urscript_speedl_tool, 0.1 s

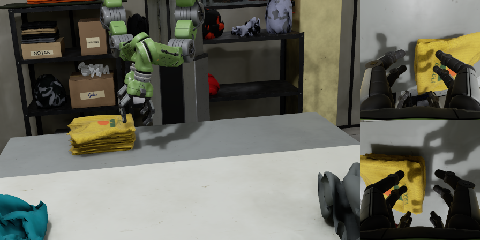R -212 515 1864, -23 97 -8, 96 24 16, 59, tips 18 -38 146, 18 37 146, -18 38 146, -18 -37 146. L -189 516 1727, -24 97 2, -96 -24 -16, 59, tips 18 38 146, 18 -37 146, -18 -38 146, -18 37 147. Base. Camera 628, -1 29 96, 100 5 0

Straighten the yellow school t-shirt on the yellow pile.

speedl(in_tool([-0.002, -0.013, -0.062, -0.07, 0.01, 0.00]), a=5) # right
rq_move(134) # right
set_thumb([0.000, 0.000, 0.000]) # right
set_index([0.000, 0.000, 0.000]) # right
set_middle([0.000, 0.000, 0.000]) # right
set_ring([0.000, 0.000, 0.000]) # right
speedl(in_tool([-0.002, 0.015, -0.061, 0.05, -0.01, 0.00]), a=5) # left
rq_move(136) # left
set_thumb([0.000, 0.000, 0.000]) # left
set_index([0.000, 0.000, 0.000]) # left
set_middle([0.000, 0.000, 0.000]) # left
set_ring([0.000, 0.000, 0.000]) # left
set_base([0.000, 0.000, 0.00])
